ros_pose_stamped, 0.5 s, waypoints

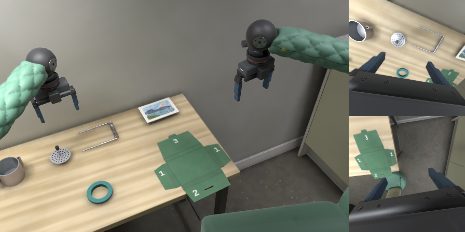R 600 -433 282, 0 0 -100, 0 -100 0, 110. L 912 141 220, 0 0 -100, 0 -100 0, 110. Base. Camera -29 208 1005, 63 -35 -69, -50 -86 -3
right_pose: {position: {x: 0.6003, y: -0.4334, z: 0.2819}, orientation: {x: -1.000, y: 0.000, z: 0.000, w: 0.000}}
right_gripper: {position: 0.1100}
left_pose: {position: {x: 0.9124, y: 0.1409, z: 0.2198}, orientation: {x: -1.000, y: -0.001, z: 0.001, w: 0.001}}
left_gripper: {position: 0.1100}
base: {forward: 0.0000, left: 0.0000, turn_left: 0.000}

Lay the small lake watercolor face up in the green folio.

right_pose: {position: {x: 0.6038, y: -0.4339, z: 0.2802}, orientation: {x: -1.000, y: 0.000, z: 0.002, w: 0.001}}
left_pose: {position: {x: 0.9154, y: 0.1402, z: 0.2173}, orientation: {x: -1.000, y: -0.001, z: 0.003, w: 0.002}}
base: {forward: -0.0282, left: 0.0007, turn_left: -0.002}
